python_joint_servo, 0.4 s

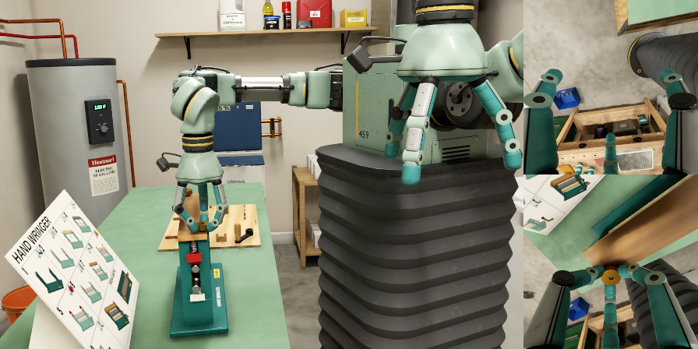R joints 93 21 -94 101 -121 105 36, 476 -54 233, 0 -1 -100, -98 -18 0, 21, tips 0 -19 146, 16 10 147, -16 8 146. L joints 5 125 6 119 -85 99 -94, 317 413 426, 0 0 -100, 0 -100 0, 142, tips 0 82 147, 71 -41 147, -71 -41 147. Torso joints 504. Base. Camera 712 841 539, -37 -90 -22, -92 39 -3
right.servo_j([1.628, 0.374, -1.641, 1.764, -2.112, 1.837, 0.627])
right.gripper.move(0.021)
right.move_thumb(0.000, -0.019, 0.146)
right.move_index(0.016, 0.010, 0.147)
right.move_middle(-0.016, 0.008, 0.146)
left.servo_j([0.082, 2.180, 0.106, 2.071, -1.478, 1.734, -1.635])
left.gripper.move(0.142)
left.move_thumb(0.000, 0.082, 0.147)
left.move_index(0.071, -0.041, 0.147)
left.move_middle(-0.071, -0.041, 0.147)
torso.move(0.504)
base.move(0.000, 0.000, 0.000)

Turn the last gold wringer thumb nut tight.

right.servo_j([1.586, 0.380, -1.580, 1.764, -2.169, 1.904, 1.072])
right.gripper.move(0.006)
right.move_thumb(0.000, 0.004, 0.134)
right.move_index(-0.013, -0.008, 0.126)
right.move_middle(0.012, -0.005, 0.128)
left.servo_j([0.084, 2.180, 0.106, 2.072, -1.478, 1.734, -1.634])
